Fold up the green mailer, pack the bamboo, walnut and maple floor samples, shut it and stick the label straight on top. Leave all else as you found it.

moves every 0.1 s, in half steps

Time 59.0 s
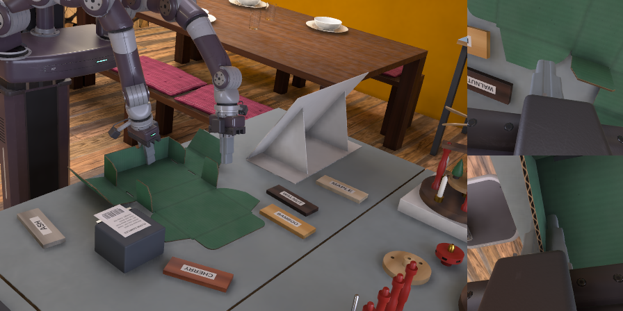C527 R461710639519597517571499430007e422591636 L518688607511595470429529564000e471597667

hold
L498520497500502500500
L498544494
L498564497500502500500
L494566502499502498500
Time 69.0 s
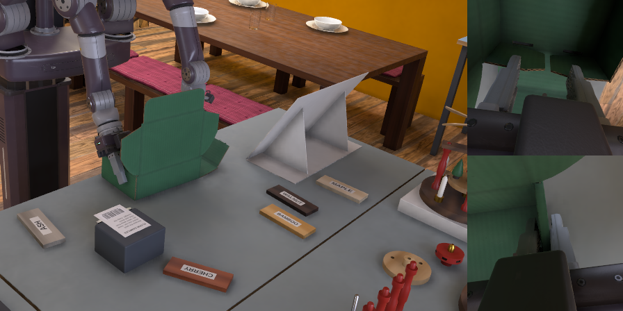C527 R452702590542577451431492428016e408592628 L488695635497600495430501572058e463582670

hold
R498498497498500501496
R498498497498500501509
hold
hold
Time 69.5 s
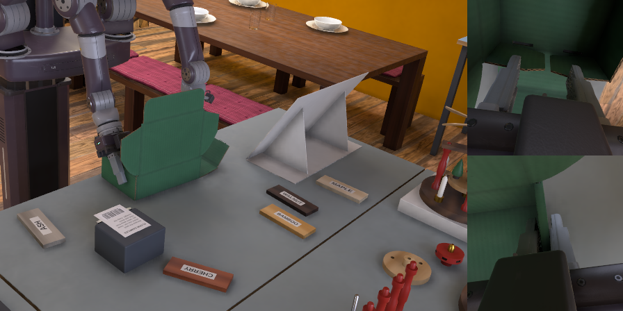C527 R452702590541577451431491428016e408592628 L488695635497600495430501572058e463582670

R499508498497500500510
R499518498
R500522500
R501518502500500500494
R501506502
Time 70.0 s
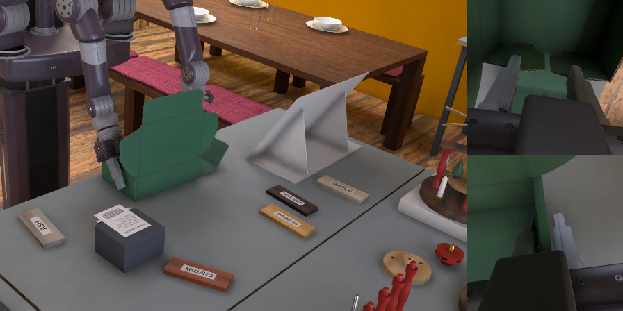C527 R452706590541577451431490428020e409595628 L488695635497600495430501572058e463582670

R500500500500500500494
R500498500500500500494
R500496500499500498494
R500498500
R500502500497500500494
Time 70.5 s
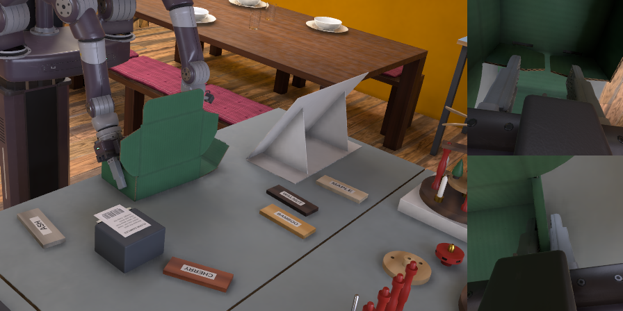C527 R452705590541577451431492428015e408595627 L488695635497600495430501572058e463582670

R500510500
R500518500
R500526500
R500530500
R498532501
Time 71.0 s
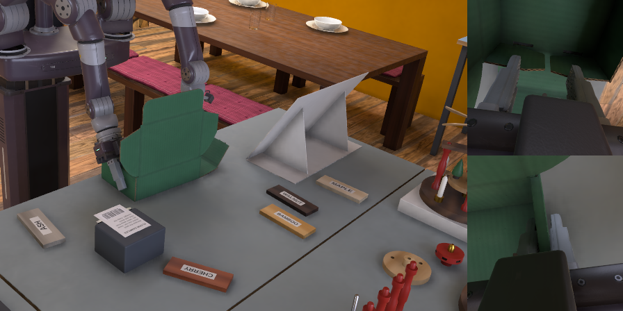C527 R452706590542577452431493428015e409596627 L488695635497600495430501572058e463582670

R500534500
hold
R500532500
hold
hold
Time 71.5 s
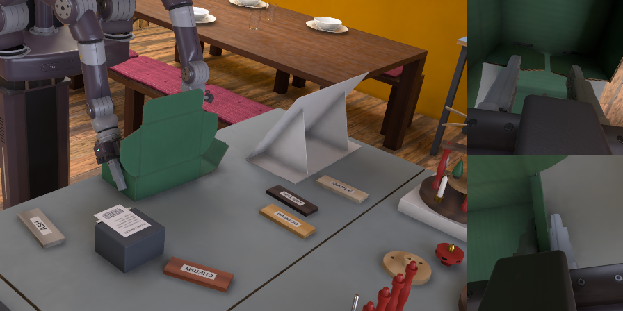C527 R452707590541578453431493428015e409596627 L488695635497600495430501572058e463582670

hold
R500518500493500501510 L498490507
R500508500493500501505 L499468511502496499494
R500506500 L512442516497474487500
R502504499490500497494 L521432524492450476490
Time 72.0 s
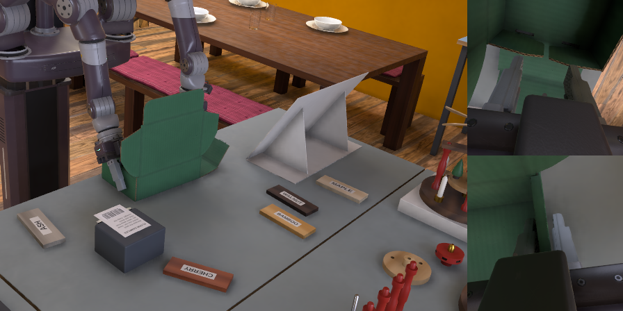C527 R452707590541578453431492428017e409596627 L489687638503600494422506563042e461576673

R500506500493500498500 L531450527488436474500
R498506501494500499494 L540478525484432477490
L546494523478430482500
R498506501496500498494 L547494522471434485490
L546494523459452486500
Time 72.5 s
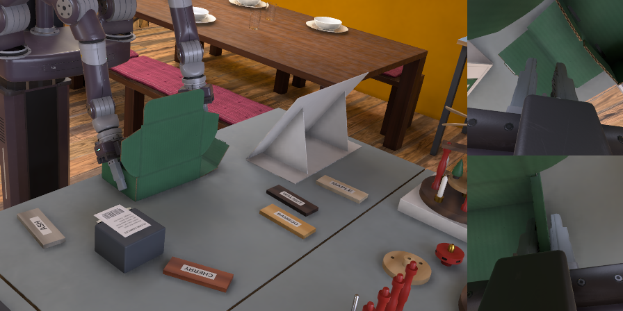C527 R452707590541578453431492428016e409596627 L500682644526595483404527506022e458569680

R497506500494500499500 L544494524448470485490
L544494527445464495500
L546492527447448510495
L551492526451438525500
L548494526450436534495
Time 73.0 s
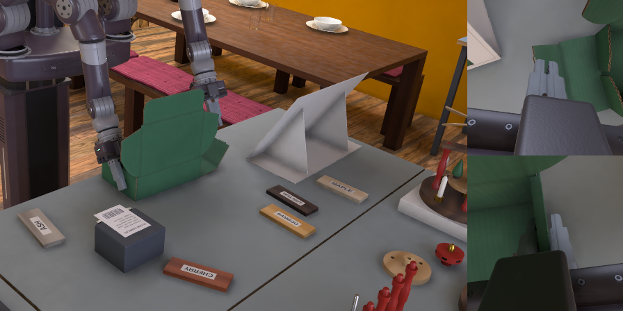C527 R452707590541578453431493428015e409596627 L512681651535583455411513456000e463571693

L536494523451438541500
L522496516453444544500
L511498507468464530500
L502498503485484514500
hold
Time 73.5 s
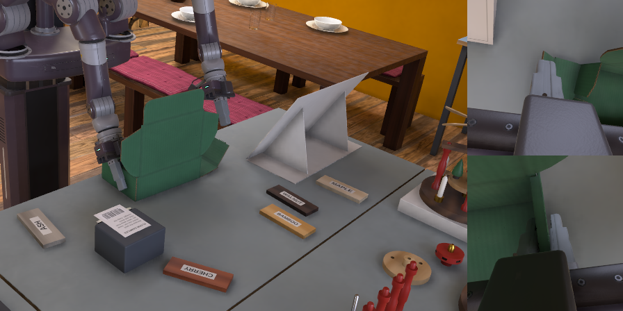C527 R452707590541578453431493428015e409596627 L516680654531576443432476431000e473572698

hold
hold
hold
L518552514487498503500
L531600524474496505500
R500506500 L513598510475498510500
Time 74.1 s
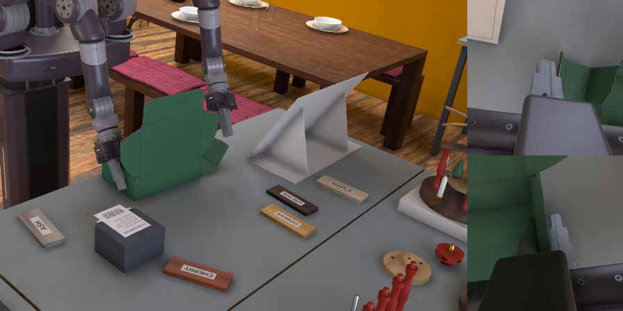C527 R452707590541578453431493428015e409596627 L520693657529571436434467433000e481583700

L483560485480498510500
L467520470487498510500
L463496468491500507500
L463478465491500507500
L461470462490500510520
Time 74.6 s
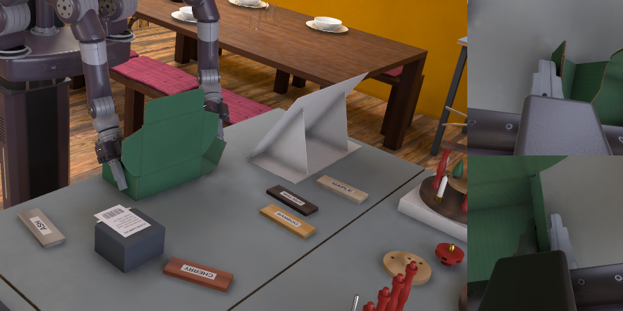C527 R453707590541578453431492428015e409596627 L512696649524566429438454437000e483591698

L459472461490500510500
L463482463490500510528
L466492466490502510500
L467498470492502509517
L465500469494500505500
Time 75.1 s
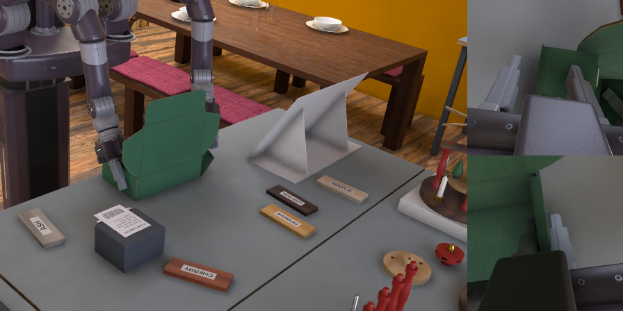C527 R452707590541578453431493428015e409596627 L504693640519562424442444441056e479589692

L464498467495500504500
L465496469
L467496470
L468496472501502502500
L469496471503504500503
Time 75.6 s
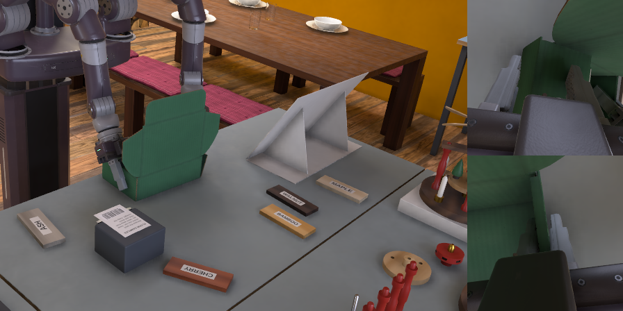C527 R452707590541578453431493428015e409596627 L495692632517561423443442442057e474589685

L472498474504504502500
L477502477506502501500
L483504485508502497500
L491504492510502490496
L495510496518500481500
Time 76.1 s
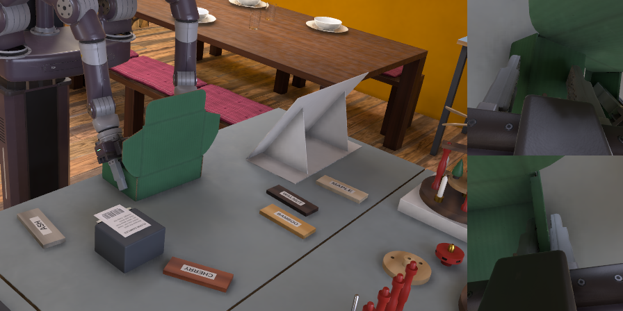C527 R452707590541578453431493428015e409596627 L491693628518566427439449439056e470587680

L496514498528500474491
L497518500531500471500
L497522500529500472494
L498524501523500477500
L500524503518500484497
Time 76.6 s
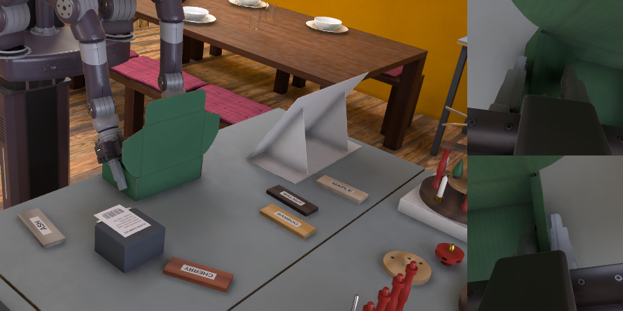C527 R452707590541578453431493428015e409596627 L491698628535574443431479431041e461587673

L502524506516500485500
L502524506516500485494
L506522508520500480500
L510518510523500477490
L511506511518500484500
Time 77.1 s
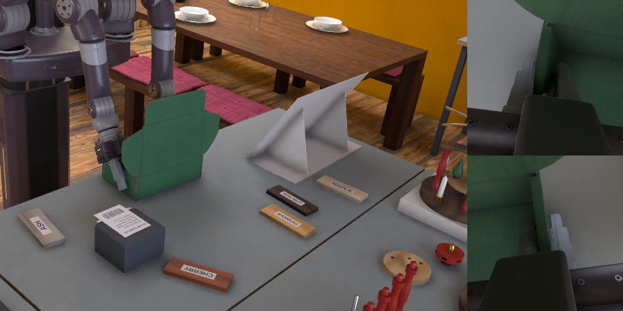C527 R452707590541578452431492428015e409596627 L492703629547576455429502429028e457591668

L511498514509500493490
L511494514506500495490
L511492514508498491490
L507492509508498491500
hold
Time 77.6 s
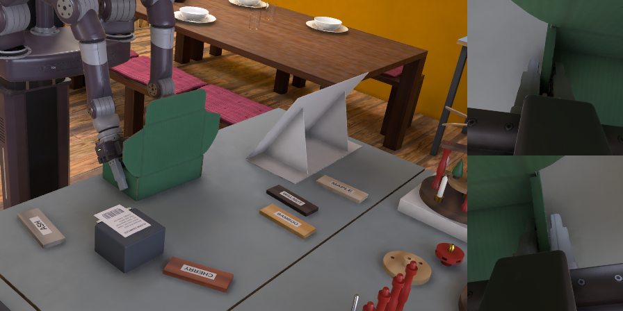C527 R453707590541578453431493428015e409596627 L494702631549577458429507430016e456590668

hold
hold
hold
L502496503500498497496
L502496503500498497509
hold
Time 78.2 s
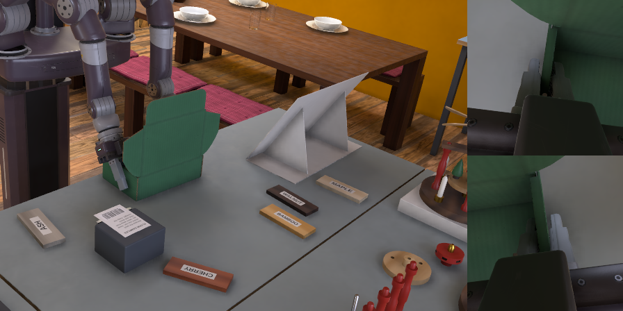C527 R453707590541578453431492428015e409596627 L494702631550576459430508429016e455590667

L501496502502500499500
hold
hold
L503506500
L503516500
